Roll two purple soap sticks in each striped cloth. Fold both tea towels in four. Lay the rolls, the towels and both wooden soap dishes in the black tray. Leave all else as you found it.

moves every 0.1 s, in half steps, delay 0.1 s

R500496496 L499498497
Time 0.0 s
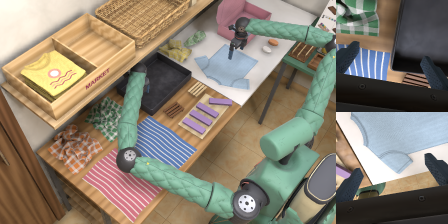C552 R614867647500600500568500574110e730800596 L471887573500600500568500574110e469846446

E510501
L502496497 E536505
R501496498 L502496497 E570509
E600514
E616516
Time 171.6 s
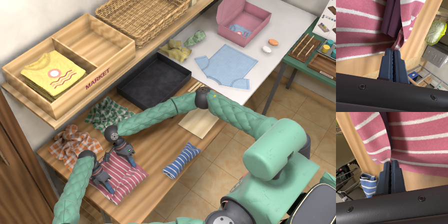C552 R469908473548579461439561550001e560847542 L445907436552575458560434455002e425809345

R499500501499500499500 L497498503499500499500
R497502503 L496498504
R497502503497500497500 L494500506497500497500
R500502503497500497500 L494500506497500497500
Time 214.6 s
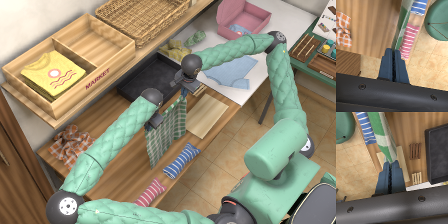C552 R528813516492599507423490563002e639781575 L488813468493600506577510437003e433758353

hold
R501498499
hold
hold
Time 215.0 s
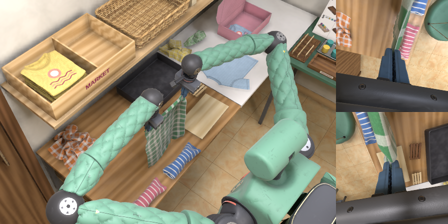C552 R528813516492599507423490563002e639781575 L488813468492600506577510437003e433758353

hold
hold
hold
hold
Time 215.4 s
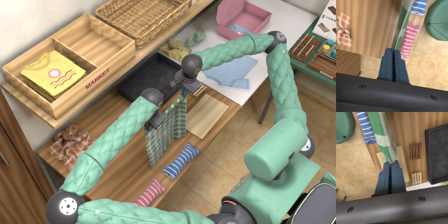C552 R528813516492599507423490563002e638781575 L488813468492600506577510437003e433758353

hold
hold
hold
hold
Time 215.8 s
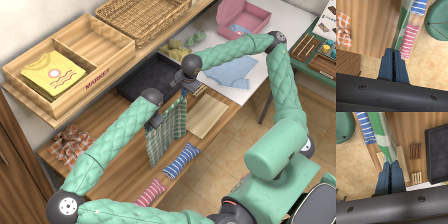C552 R528813516492599507423490563002e638781575 L488813468492600506577510437003e433758353

hold
hold
hold
hold
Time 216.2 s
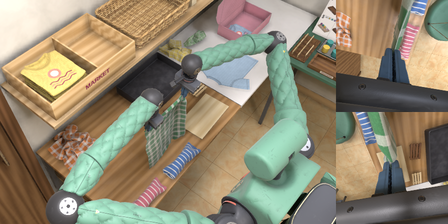C552 R528813516492599507423490563002e638781575 L488813468492600506577510437003e433758353

hold
hold
hold
hold
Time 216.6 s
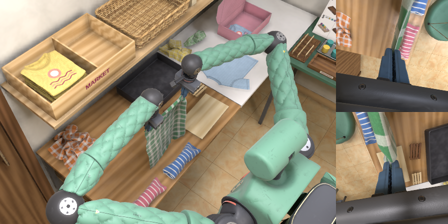C552 R528813516492599507423490563002e638781575 L488813468492600506577510437003e433758353

hold
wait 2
R500508497
R499518496 L500496497
R499522496
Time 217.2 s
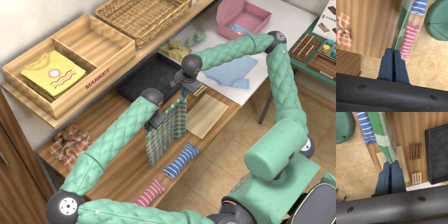C552 R528813516492599507423490563002e638781575 L488813468492600506577510437003e433758353

R499518496501502501500
R499512496 L499498499
R500506497
L500498497501500501500
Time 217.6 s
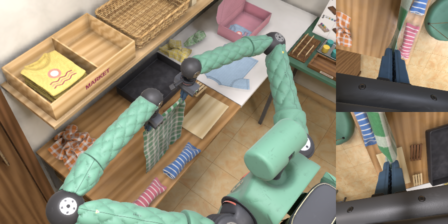C552 R527817516492599507424489564002e638783575 L488813468492600506577510437003e433758353

R501500499
L501498499
R499500499 L500500500
R496502501 L496502501
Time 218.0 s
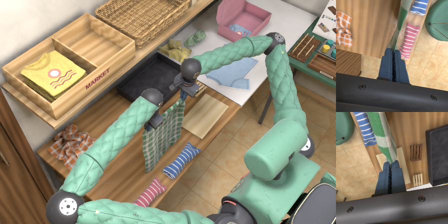C552 R527818516492599507423489563002e638783576 L488813468492599507577511437003e433758353

R492504506501500501500 L490506504501500501500
R485512513503500503500 L483512512503500503500
R476520519504500504500 L478520517503500506500
R471526524504500504500 L471526522503500506500
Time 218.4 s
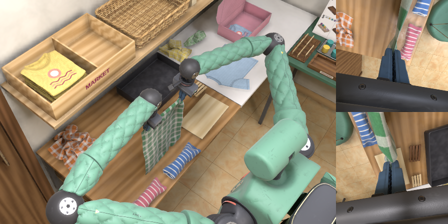C552 R525819517491599508424488563002e637784576 L486814469491599508577512437003e433759353

R468530527503500506500e486518503 L466530526504500504500e495520517
R469534526503500506500 L466532526504500504500
R469534526506500506500 L468534524506500506500
R468536524506500506500 L468538524506500506500
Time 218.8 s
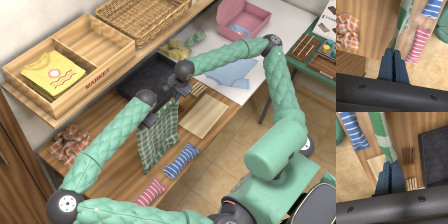C552 R519826523488599510424485563002e635787576 L479821475488599510576515437003e432762356

R466540526506500506500 L466542526506500506500
R466546529504500504500 L465544527504500504500
R465548530503500506500 L464548529503500506500e493526524
R464550529504500507500 L462550530504500507500e495524526
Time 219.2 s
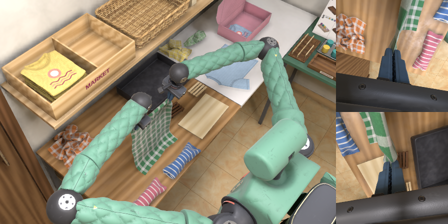C552 R511835528485598513424480562002e632792576 L472830481485598513576520438003e430767358

R464548529506500506500 L464550529506500506500
R464550529506500506500e473524499 L464550529506500506500
R464548529504500504500 L464548529504500504500
R464548532 L464548529
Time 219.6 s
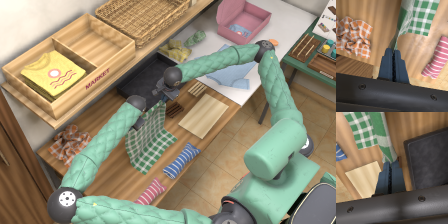C552 R504846535482597515425476562002e629797577 L464841487482597515575524438003e429772362

R464548532 L462548530
R462550530501500501500 L461550532501500501500
R461548532 L461548532e498530534
R462548533 L462548530e499528535
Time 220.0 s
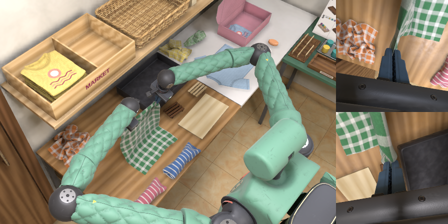C552 R496856541481597516425475561002e625802576 L456851494481597516575525438003e428778366

R464546532 L462546530
R465544527 L465546527
R468542524e469524495 L468542524
R473540522e472520495 L473538522
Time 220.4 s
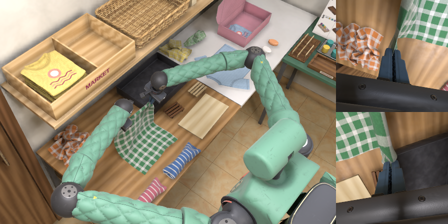C552 R488867548481597516425475561002e620807576 L448862500480597516575525438003e428783371

R478534517 L478534517
R483532512500500500500 L482530513500500500500
R487524510499500499500 L487526507499500499500
R494514506 L493516504
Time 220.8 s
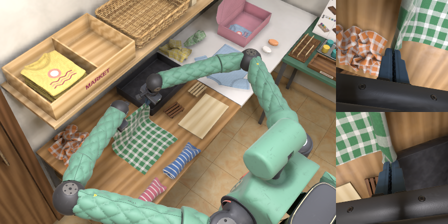C552 R483875552481597516425475561002e616810575 L443869504481597516575525438003e427787374

R499502501
hold
hold
hold
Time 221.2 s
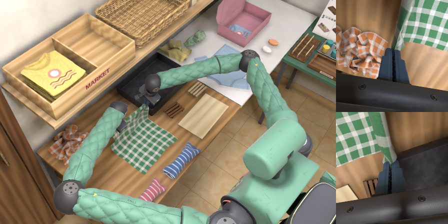C552 R482877553481597516425476561002e615812575 L442872505481597516575524438003e427789375

hold
hold
hold
hold
hold
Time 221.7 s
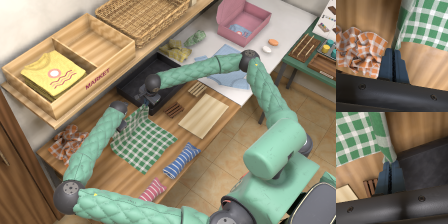C552 R482877553481597516425476562002e615812575 L442872505481597515575524438003e427789376

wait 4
R517502486494498494500 L521504481496498493500
R532508473490496487500 L542510466490496487500e500510506
R539514466488496483500 L552516456487494485500
R539518466488496483500 L550516457487494485500
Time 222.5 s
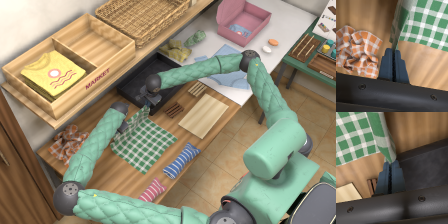C552 R484878551485598512423481561002e616812575 L446873502485598512576519439003e427789375

R539522468487498485500e491514497 L549524458487496485500
R539526468487500485500e491514497 L548528463487498485500
R539530468487500485500e491518497 L546532464487500485500
R541534467489500486500 L543536464488500483500
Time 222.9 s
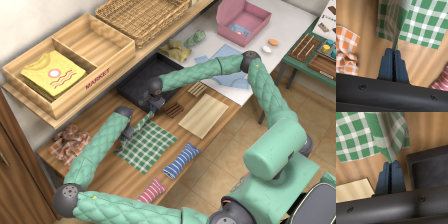C552 R492883544495600503421494561002e617814575 L456878494495600503580506440003e427792374

R539534468490500487500 L542538466490500485500
R538534470491500486500 L541540467490500487500e499532510
R535538473493500487500 L539540468491500489500e500526511
R532538473493500490500 L538544470493500490500
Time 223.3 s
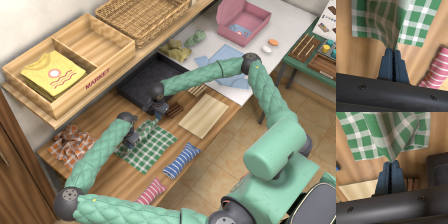C552 R500890538505600496421507561002e618817575 L465886487505600496580493440003e426797373

R531540474491500492500 L538548470494500492500
R528536477493500493500 L534542474494500492500
R527536478494500492500 L529542476493500493500
R524530481496500493500e490514496 L527538478494500494500
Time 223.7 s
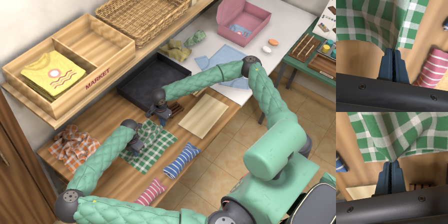C552 R506899533511599491422515561002e619823575 L472896482512599491579485440003e426802373

R520526483e490514496 L524534481
R517524486497500497500 L521532481499500496500
R515522487497500497500 L518530484
R513518490 L514526489497500497500
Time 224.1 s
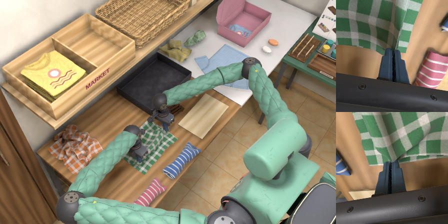C552 R510905530515598488422519560002e620825574 L477904478515598488578481441003e426807373

R507508493 L510516493
L504506496499500499500
hold
hold
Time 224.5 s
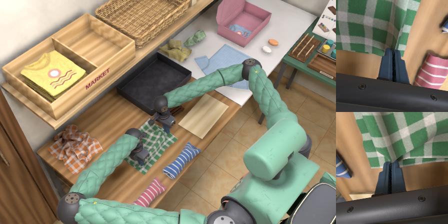C552 R512908529516598488423520560002e620826574 L478908477516598487578479441003e426810373

hold
R501498499 L501496499
hold
L500496500
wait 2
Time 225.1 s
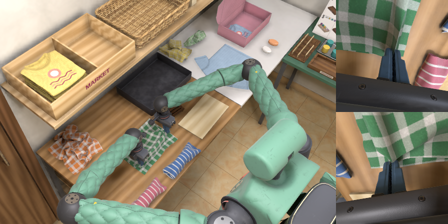C552 R512908529516598488423520560002e620827574 L478908477516598487578479441003e426810373

hold
R508498491499498496500 L510500490499502499500e502504510
R517500486496498493500 L515502484499502496500e500504503
R515504487497498497500 L514504486
R507506496503500503500 L504508493501500501500
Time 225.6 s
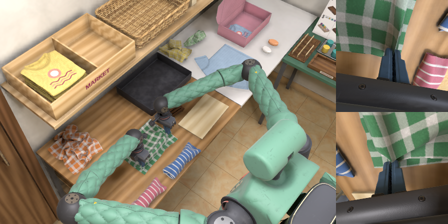C552 R514908527519597486423523559002e620827574 L480908475518597487577478440003e426809373

R500512500507500507500 L500514500506500508500
R497518503507500510500 L497518503509500511500
R494524506509500511500 L494524506509500511500
R492524506509500511500 L492526506509500511500
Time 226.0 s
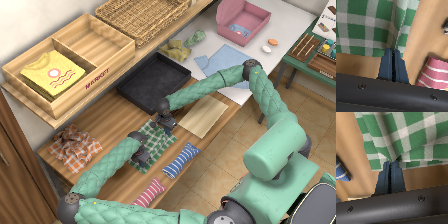C552 R513912527513599490421517560002e622828574 L480912476513599490578484440003e426810373

R493516504
R497506500503500503500 L497506500
R500500500501500501500
hold
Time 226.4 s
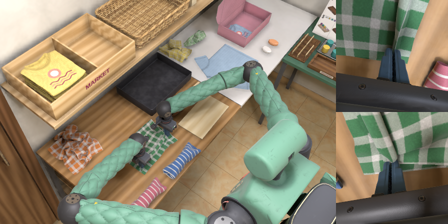C552 R512915528509599494421511560002e622830574 L479914477508599494579489439003e426811374

R501496499
hold
hold
R501500499504500504500 L503498497506500506500
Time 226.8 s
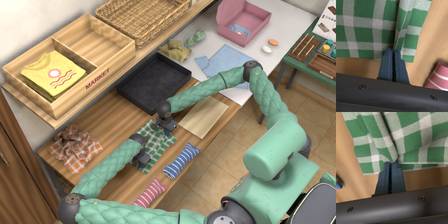C552 R512915528509599494421511560002e623830574 L479915477509599493579489439003e426812374

R501504499513500513500 L501502499511500514500
R501506499513500515500 L500504497513500515500
L501500499
R503500497503500503510 L501498499503500503510
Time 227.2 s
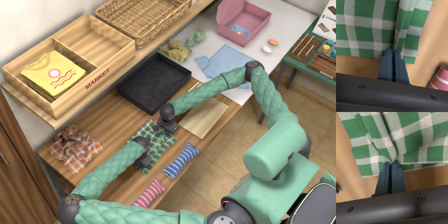C552 R512916528501600500420501560002e625830574 L479916476501600500579499439003e426811373

R504500496501500501508 L503498497501500501507
R507500493500500500516 L506498494500500500511
R507498493 L507496493500500500500
R508498491500500500515 L507498493500500500511
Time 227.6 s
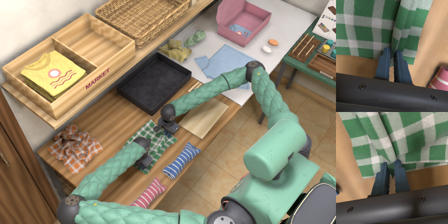C552 R513916528501600500420501560011e626830574 L479916476501600501579500439009e426811372

R510498493 L507500493
R510498493500500500507 L507500496500500500505
R507498493 L507500496
R507498493501500499508 L506500494500500500506
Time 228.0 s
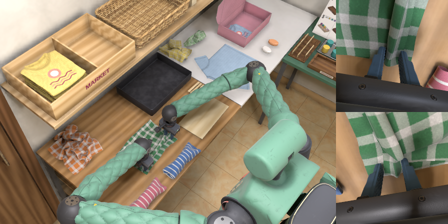C552 R515916527501600500420501560033e627831574 L480916475501600501579500439025e426812372

R507498493 L506502494
R508498491500500500507 L506502494500500500505
R510498493 L507502493
R508496494
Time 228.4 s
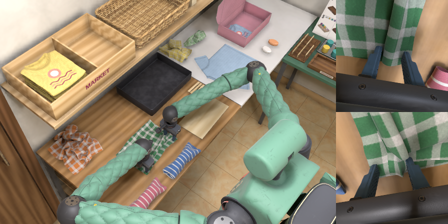C552 R516916525501600501420500560048e627831575 L481916475501600501579500439036e426812372

L504500496
R500496497
R500496497
hold
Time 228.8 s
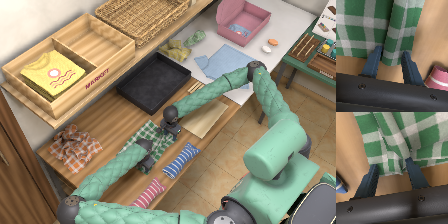C552 R516916525501600501420501560048e628831575 L482916474501600501579500439036e426812371

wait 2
R501480499 L501484499
R501464499 L501468499
R501454499 L501456499
R500456497 L503456497e499478499
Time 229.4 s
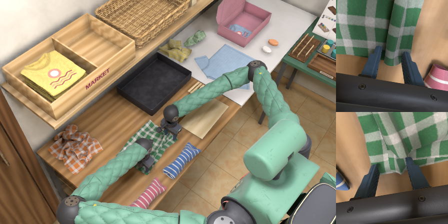C552 R517913525501600500420501560048e628829575 L482914474501600501579500439036e426811371

R500456497 L500456497
R501458499 L500460497
R501474499 L500474497
L501488499
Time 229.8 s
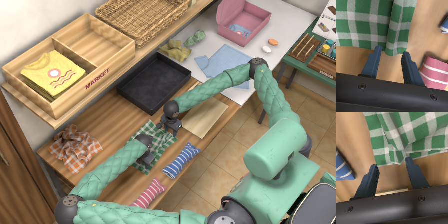C552 R517904525501600501420501560048e629826575 L482906474501600501579500439036e425806369

hold
hold
hold
hold
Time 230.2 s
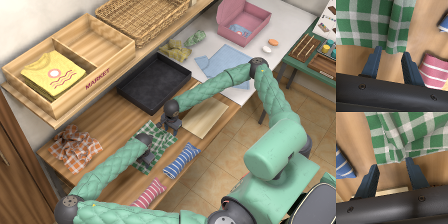C552 R516903525501600500420501560048e629825576 L482904474501600501579500439036e425806369

R483510506500500500492 L500508503500496500500
R468522513501500501484 L497520506499494501496
R468530513500502503500e467516493 L497528506499492501500
R477530509 L497528503500492503500
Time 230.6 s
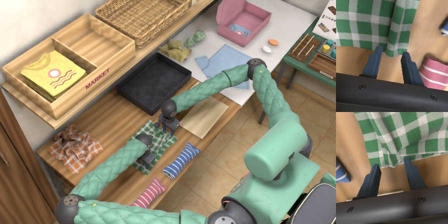C552 R512907527501600501420500560032e626826575 L482907475500600500581500441032e426807370

R490528504 L500526500
R499528499 L503526497
R503528497 L503526497
R503526497 L501524499
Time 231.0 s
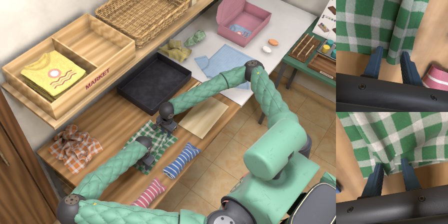C552 R510913528500600500421500561032e624829574 L481913475500600500583500444032e426810372

R501516499 L501514499
hold
L501498499
hold
hold
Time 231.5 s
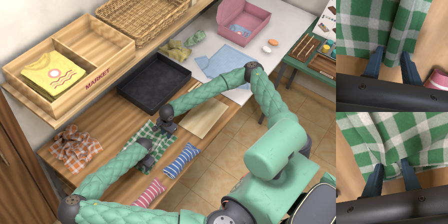C552 R510916528500600500421500561032e624831574 L481916475500600500583500443032e426813373

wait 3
R500500497 L500500497
hold
R501502499 L501500499
L501502499
hold
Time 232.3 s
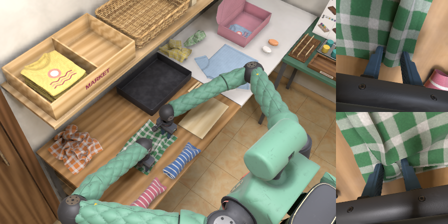C552 R510916528500600500421500561032e624831574 L481916475500600500582500443032e426813373

hold
R501500499 L501500499
R503500497500500500509 L501500499500500500504
R506500494 L503500497
R507500493500500500517 L504500496500500500505
R510500493 L506500494
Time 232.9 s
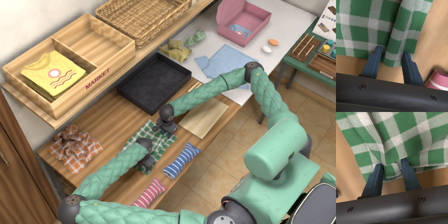C552 R510916528500600500421500561033e624831574 L481916475500600500582500443036e426813373

R510498493500500500509 L506500494500500500504
R511500491 L507500493
R510500490500500500508 L506500494500500500504
R510500490 L506500494
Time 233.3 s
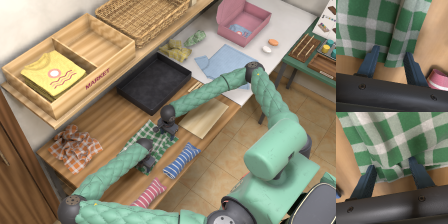C552 R512917526500600500421500561058e625832574 L482916475500600500583500444044e426813373

R508500491
L504500496
hold
hold
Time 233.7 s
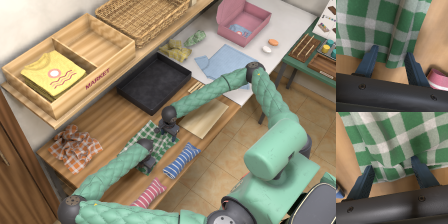C552 R513917525500600500421500561066e626832574 L483916474500600500583500444048e426813372

hold
hold
R501472499 L500472497
R501446499 L499446499
R501440499500504500500 L499440501500506500500
